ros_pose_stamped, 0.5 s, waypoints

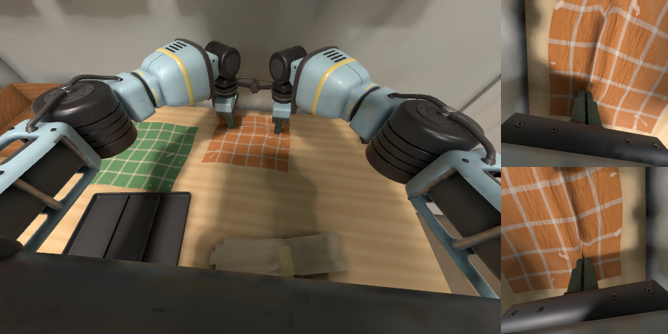R 661 -45 13, 0 0 -100, 100 -4 0, 2. L 671 115 13, 0 -1 -100, -100 5 0, 2. Base. Head 5 55. Camera 206 6 431, 57 5 -82, 9 -100 0
right_pose: {position: {x: 0.6605, y: -0.0454, z: 0.0134}, orientation: {x: 0.723, y: 0.691, z: 0.000, w: 0.001}}
right_gripper: {position: 0.0022}
left_pose: {position: {x: 0.6710, y: 0.1147, z: 0.0134}, orientation: {x: 0.689, y: -0.724, z: 0.005, w: 0.004}}
left_gripper: {position: 0.0019}
base: {forward: 0.0000, left: 0.0000, turn_left: 0.000}
head: {pan: 0.087, tilt: 0.961}

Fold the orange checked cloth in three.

right_pose: {position: {x: 0.6584, y: -0.0466, z: 0.0194}, orientation: {x: 0.725, y: 0.688, z: 0.000, w: 0.007}}
right_gripper: {position: 0.0000}
left_pose: {position: {x: 0.6699, y: 0.1164, z: 0.0194}, orientation: {x: 0.688, y: -0.726, z: 0.002, w: 0.005}}
left_gripper: {position: 0.0000}
base: {forward: 0.0001, left: 0.0001, turn_left: 0.000}
